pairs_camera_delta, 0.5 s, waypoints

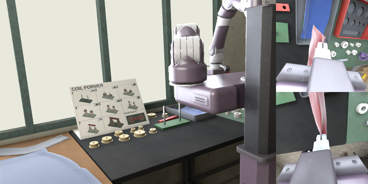R 434 -5 1341, 7 98 18, 88 -14 46, 2. L 351 -29 1493, 30 84 44, 80 -48 37, 2. Base. Camera 460, -7 -98 -18

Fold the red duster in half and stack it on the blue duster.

R: position x=+0 y=+2 z=+6 rotation rx=-0.4 ry=+0.1 rz=+0.0 grip=-2 | L: position x=+0 y=+3 z=+7 rotation rx=-0.4 ry=+0.1 rz=+0.0 grip=-2 | base forward=+104 left=-33 turn_left=+0.0
